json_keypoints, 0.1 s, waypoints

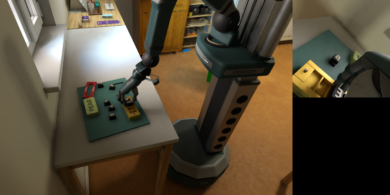R 516 141 851, 0 2 -100, 97 24 0, 21, tips 15 26 124, 21 61 126, 4 62 126. Camera 542 796 1479, -12 -73 -67, -99 14 3
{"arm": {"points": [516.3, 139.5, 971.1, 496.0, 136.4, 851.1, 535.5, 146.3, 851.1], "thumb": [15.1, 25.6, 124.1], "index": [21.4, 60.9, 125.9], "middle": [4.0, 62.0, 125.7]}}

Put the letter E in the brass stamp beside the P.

{"arm": {"points": [515.5, 140.0, 976.7, 488.2, 134.2, 856.7, 541.7, 148.5, 856.7], "thumb": [15.1, 14.4, 124.2], "index": [21.3, 74.7, 125.5], "middle": [4.0, 74.0, 125.8]}}
